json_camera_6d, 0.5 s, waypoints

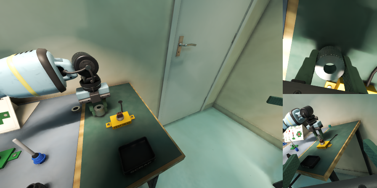R 325 36 204, -85 -24 48, 53 -30 79, 110. L -188 75 427, -1 83 55, 87 -26 41, 40. Base. Camera 330, 0 -83 -56
{"right": {"position": [0.325, 0.036, 0.204], "rotation": [0.043, -0.923, -0.383, 0.532, -0.303, 0.790], "gripper": 0.110}, "left": {"position": [-0.188, 0.075, 0.427], "rotation": [-0.484, -0.490, 0.725, 0.875, -0.261, 0.408], "gripper": 0.040}, "base": [0.000, 0.000, 0.000]}

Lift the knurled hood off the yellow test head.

{"right": {"position": [0.325, 0.036, 0.203], "rotation": [0.043, -0.923, -0.384, 0.532, -0.304, 0.790], "gripper": 0.110}, "left": {"position": [-0.187, 0.086, 0.436], "rotation": [-0.429, -0.508, 0.746, 0.903, -0.234, 0.360], "gripper": 0.030}, "base": [0.000, 0.000, 0.000]}
